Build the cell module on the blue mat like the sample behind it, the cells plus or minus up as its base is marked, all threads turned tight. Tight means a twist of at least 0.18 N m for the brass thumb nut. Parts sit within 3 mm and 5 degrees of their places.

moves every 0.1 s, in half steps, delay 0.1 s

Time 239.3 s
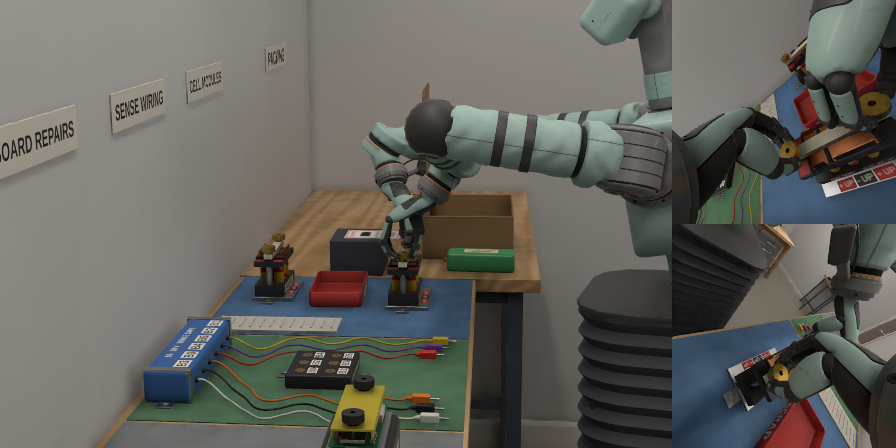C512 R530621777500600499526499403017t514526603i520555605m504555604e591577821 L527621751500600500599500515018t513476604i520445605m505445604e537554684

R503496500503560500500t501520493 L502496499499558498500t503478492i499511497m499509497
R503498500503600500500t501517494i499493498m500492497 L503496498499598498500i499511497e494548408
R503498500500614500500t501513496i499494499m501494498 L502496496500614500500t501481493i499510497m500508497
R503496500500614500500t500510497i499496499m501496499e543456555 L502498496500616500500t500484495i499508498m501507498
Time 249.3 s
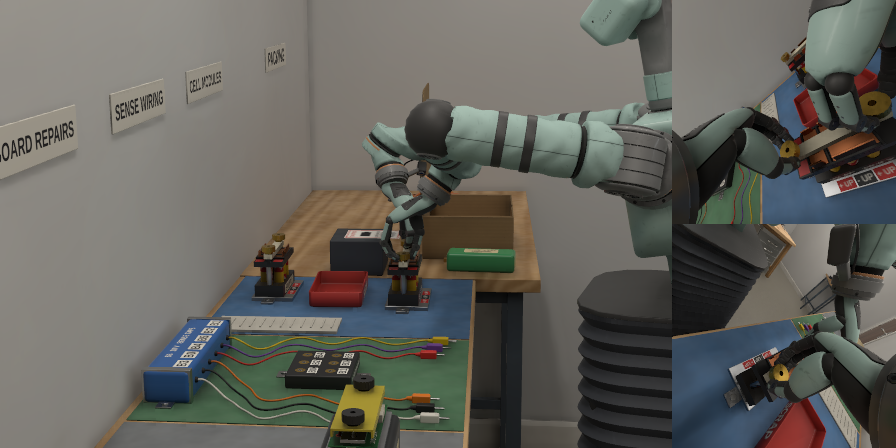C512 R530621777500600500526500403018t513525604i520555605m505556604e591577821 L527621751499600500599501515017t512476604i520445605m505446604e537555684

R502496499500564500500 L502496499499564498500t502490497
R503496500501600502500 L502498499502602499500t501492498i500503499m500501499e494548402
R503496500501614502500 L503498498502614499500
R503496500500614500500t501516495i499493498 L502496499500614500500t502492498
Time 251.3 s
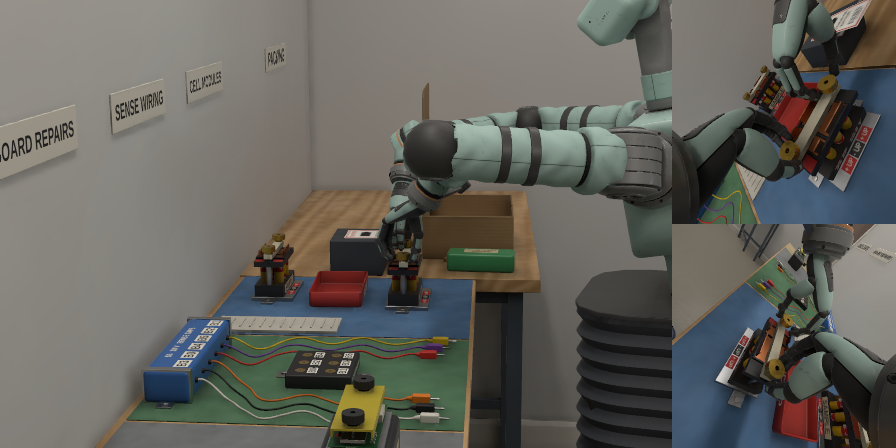C512 R528621778500600501472501404027t514522604i516564605m506560605e600574835 L526622751502600500593498463028t512481604i520439605m505440605e537560667

R520494490497406500500i505502500m500496500 L507490500498410504500t501500500i500504500
R526494491500452500500t500506499i507499500m501498499 L510488500498458504500t502496499i499500500m500499500
R524496499503512500500t501515496i504496499m501494497e506516508 L513490500498514501500t503487497i499503499m500502499
R508500504502572499500t503523492i500489498m500491496e535520551 L505498504497572500500t503478494i499508498m500507497
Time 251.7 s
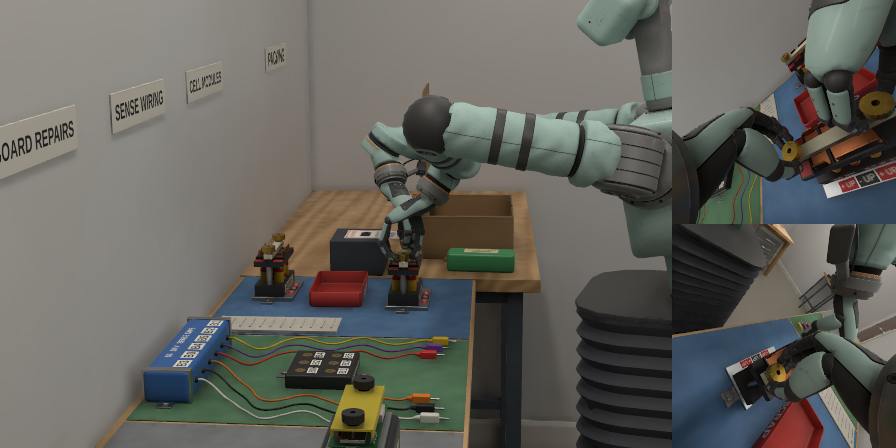C512 R530620776499600500522500402023t511523604i519563605m505556605e591576822 L527620750499600501599500512024t512480604i520443605m505443605e537552684

R497502502500606497500t505525491i499489498m499490496e551504572 L498504501499604498500t503476492i499512497m500511496
R500500500500616500500i500492498m499487495 L499500498500614500500t502480493e504544398
R502498499498616501500 L500500497500616500500t503479492i499510497m500510497
R502498499498612501500t503521492m500489496 L500500500500616500500
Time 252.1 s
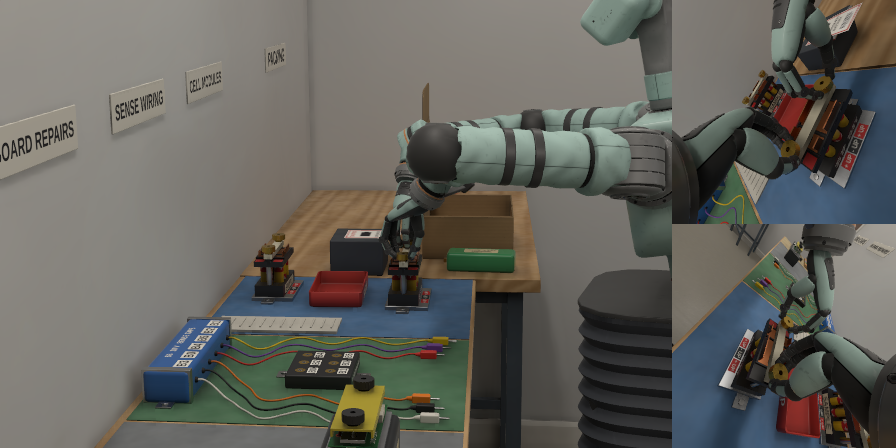C512 R531621777500600501438501421016t512527604i520557604m505555604e603573838 L527621750500600499573499431017t512474603i520444605m505445604e537562661

R502498499498610501500t502518493i499495499m500491497e501460504 L500500500502612499500t503481493i499510497m500509497
R502498499498608501500t502516494i499496499m500493497 L500500500502608499500t502483494i499509497m500508497e502530483
R500498497498608501500t501510497i499498500m500496499 L500500503502606499500t501489497i499506499m500505499e496554508
R499498498500612500500t500502500i500499500m500499500 L501500502500610497500t500497500i500501500m500501500
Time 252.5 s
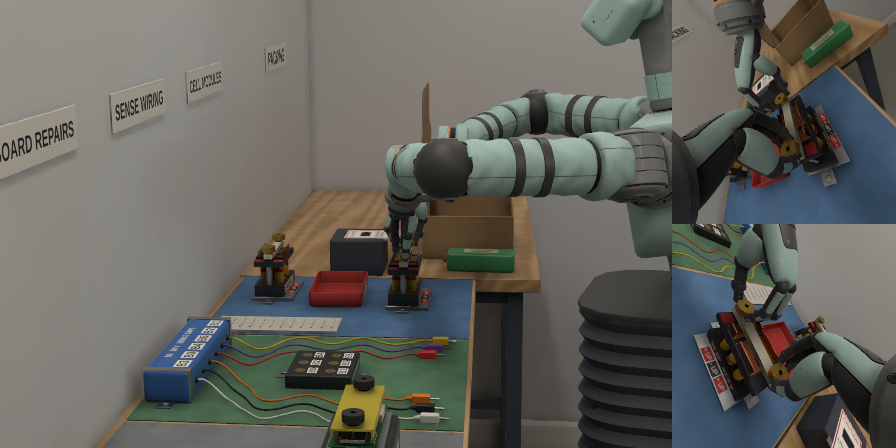C512 R531621777501600500402501482017t512527604i520557604m505555604e603566838 L527621750499600499508499400017t513474603i520444605m505445604e538566656

R497498500501586502500t500499500i500501500m500501500 L502500503500586497500t499500500i500499500m500499500
R498498501501500502500 L502500503502502499500t499501500i500499500m500498500
R501498502502422499500t502500500i500503500m500502500 L504500499500422500500t500501499i500498500m500497500
R505498504500394500500t502500500i500503500m500503500 L507496500500396500500t500502499i500497500m500497500
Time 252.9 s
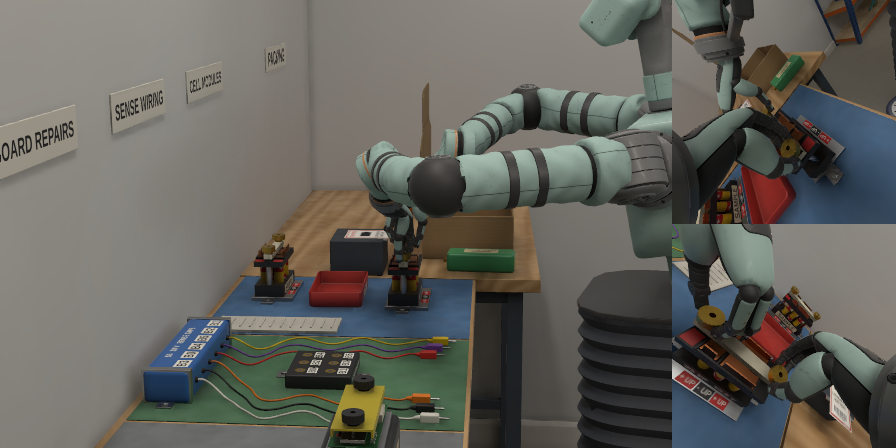C512 R530621776501600500400501509021t511523604i520558604m505556604e598563832 L526621750500600499481499402020t512476604i520443605m505443605e537572659

R502496503498390501500m500503500 L506496501501394502500m500498500
R500496503498390501500i500499500m500502500 L503498500501392502500
R497496502498390501500t500498500i500498500 L501498502503390500500i499500500
R498498501497388500500t500496500 L500496503503386500500t500502501
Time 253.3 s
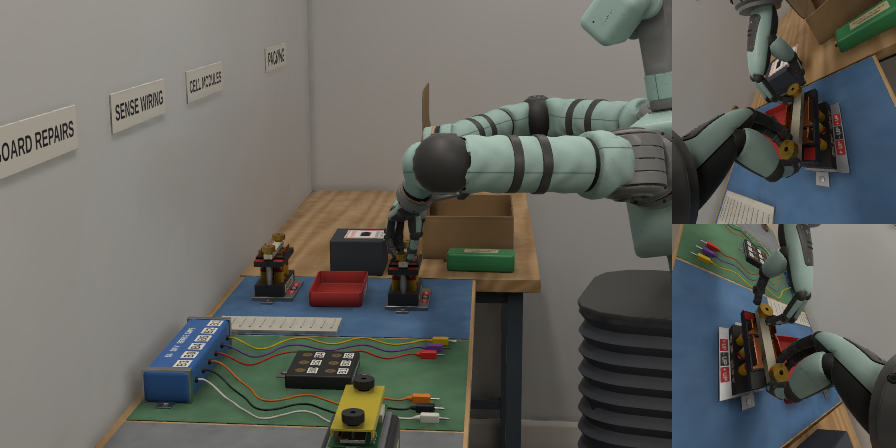C512 R531621777501600501426502433024t512523604i520560604m505559605e604569839 L528621750500600499559499419024t512478603i520440605m505441605e538564657

R500498500497386500500t500501500i500501501m501499501 L500496503500384500500i500501500m500501500
R502496499498384501500i500502501m501496501 L500496500498384501500t500499501i500504500m500504500
R502496496498388501500 L500496500497388502500
R507496492498426501500t501505499i500497500m501498499 L502494499497428502500t501500500i500499500m500499500
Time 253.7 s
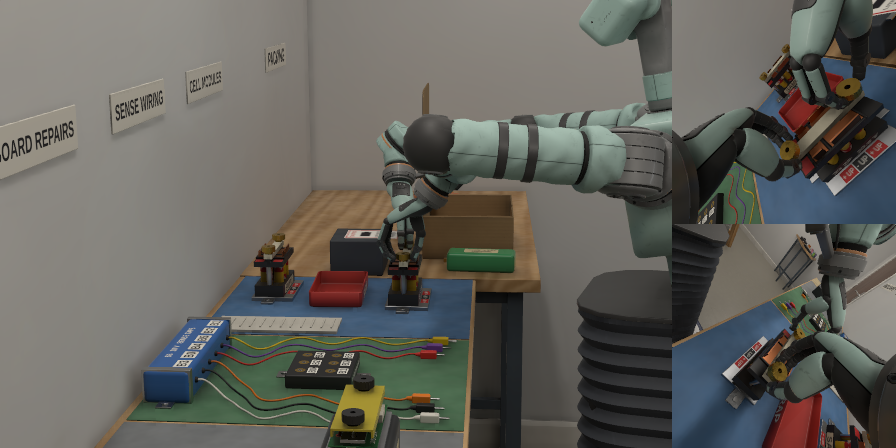C512 R529621777500600500503500400024t512523604i520561605m504558606e596578829 L527621751501600501600499493024t512479604i520442605m505443605e536559674

R510496497t501514496i499492498m501495497 L504490499498474504500t501492498i500502499m500501499
R507496500503496500500t502522492i499488497m500492496 L506494501498494501500t502483495i499506498m500505498
Rt503523491i499490497m499490496 Lt503476492i499511497m500510496
Rt504523491m499490496
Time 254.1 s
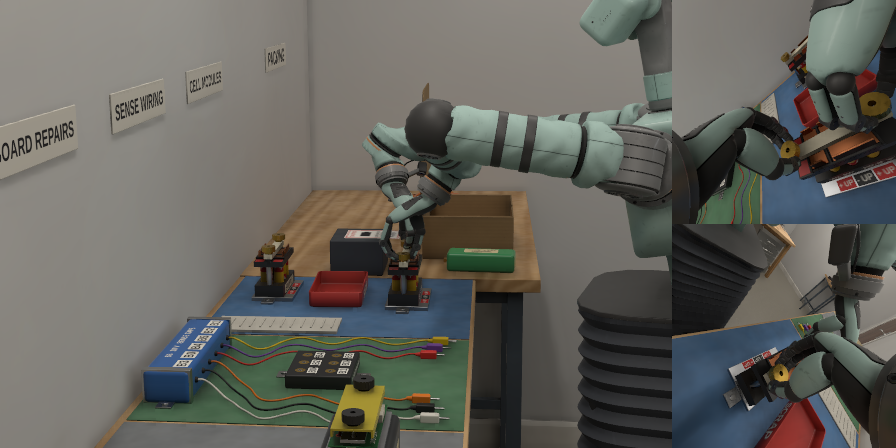C512 R530621777500600500526500403017t512525604i520556604m505556604e591578821 L527621751500600500599500515018t513475603i519444604m505444604e537554684

R503496498500506500500t504521492 L499496498500506500500t503479492i499510497m500510496
R503496498502546499500t503520493 L502498499500544500500t503478492m500510497
R502496499502592499500t503518494i499494499m500492497e545494571 L503498498500590500500i499509498m500509497
R503496500503612500500t503516495i499495499m500493498 L503498498500612500500t501480493i499507498e500548396
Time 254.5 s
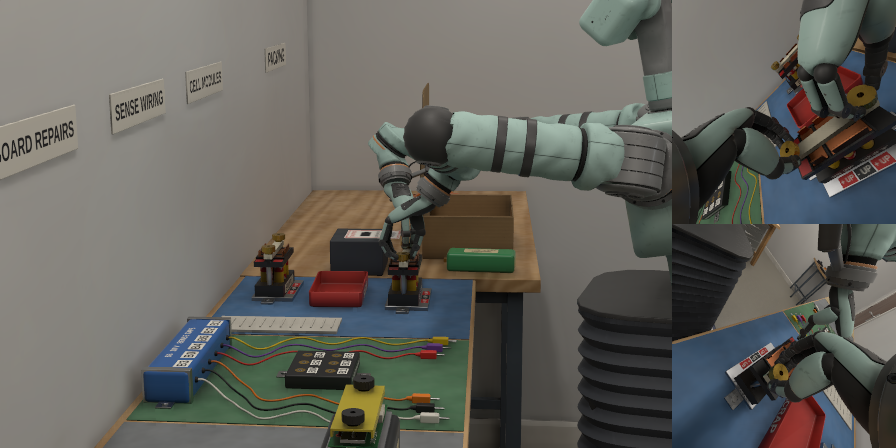C512 R530621777501600500502500400017t512526604i520555604m505556604e593578825 L527621751500600500600500492016t513475603i520446604m505445604e536557680

R503498500501616502500t502514496i499496499m500495499 L500498497500616500500t501483494i499507498m499508497
R503498500500614503500t501511497i499496499m500496499 L500498497500614500500t500486496i499506499m499507498
R502498499498608501500t500509497i500498499m501497499e516450518 L500498497502610499500t499489497i499505499m500505499
R502498499498604501500t500507498 L499498498502608499500t499491498i499505499
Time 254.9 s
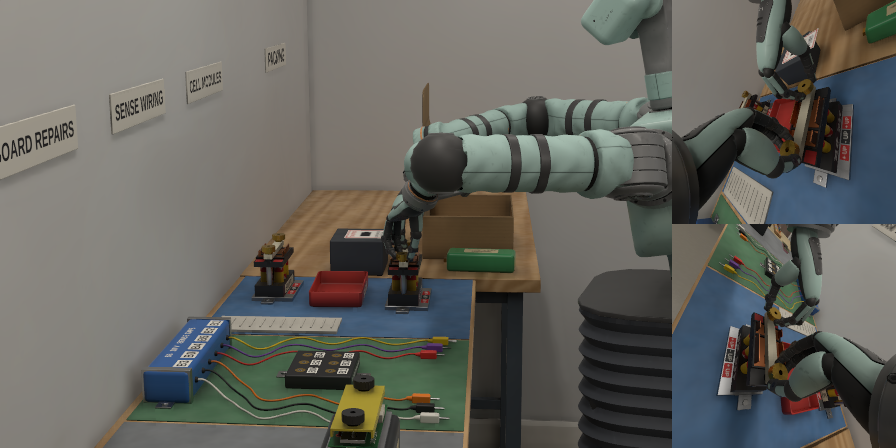C512 R531621777501600501425501434018t513526604i520557605m505556605e603570838 L528621750500600498559499419017t514474604i520445605m504444605e537564660

R502496499500606500500 L499498498502606499500t499493498i499504499m501505499
R500496497500610500500t500504499i499499500m500498499 L497500500502608499500t500496499i500502499m500502499
R499498498500614503500t501500500i499500500m499499500 L498500501502612499500t500499500i501500500m499500500
R498496501500562503500t500499500i500501500m499501500 L501498502503564500500t499500500i500499500m499499500
